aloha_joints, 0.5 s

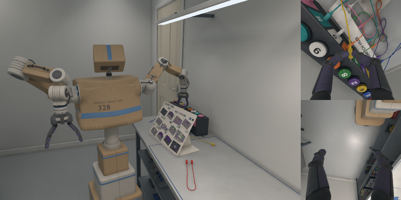R joints 145 41 -131 118 -71 33 68, 334 -318 271, 0 0 -100, 0 100 0, 126, tips 0 -74 146, 0 74 147. L joints 50 142 -95 93 -55 30 94, -96 677 182, 0 0 -100, -70 -71 0, 4, tips 0 9 144, 0 -11 145. Torso joints 513. Base. Camera 1291 -361 699, -86 44 -25, 46 89 0
[0.872, 2.485, -1.664, 1.622, -0.963, 0.521, 1.637, 0.03, 0.000, 0.009, 0.144, 0.000, -0.011, 0.145, 2.524, 0.724, -2.283, 2.056, -1.247, 0.572, 1.179, 1.00, 0.000, -0.074, 0.146, 0.000, 0.074, 0.147, 0.513, 0.000, 0.000, 0.000]

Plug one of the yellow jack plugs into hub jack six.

[0.871, 2.481, -1.665, 1.614, -0.963, 0.524, 1.634, 0.00, 0.000, -0.025, 0.119, 0.000, 0.038, 0.102, 2.524, 0.723, -2.282, 2.056, -1.247, 0.573, 1.181, 1.00, 0.000, -0.074, 0.146, 0.000, 0.074, 0.147, 0.513, -0.016, 0.002, 0.000]
